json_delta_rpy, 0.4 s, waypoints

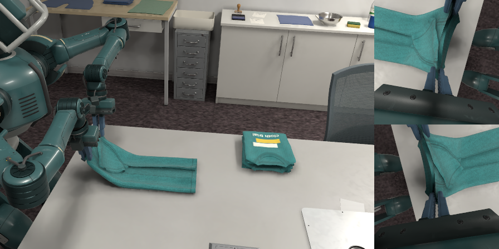R 292 -68 844, 4 27 -96, 100 1 5, 7. L 292 73 844, 6 -26 -96, -100 0 -6, 8. Base. Camera 674 -1024 1559, -6 86 -51, 100 9 3

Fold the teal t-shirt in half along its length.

{"right": {"position": {"x": -4.9, "y": -0.6, "z": 52.9}, "rotation": {"roll": -0.1, "pitch": 1.6, "yaw": 0.0}}, "left": {"position": {"x": -5.1, "y": 0.1, "z": 53.2}, "rotation": {"roll": 0.2, "pitch": 1.4, "yaw": -0.2}}, "base": {"forward": 0.1, "left": 0.1, "turn_left": 0.0}}
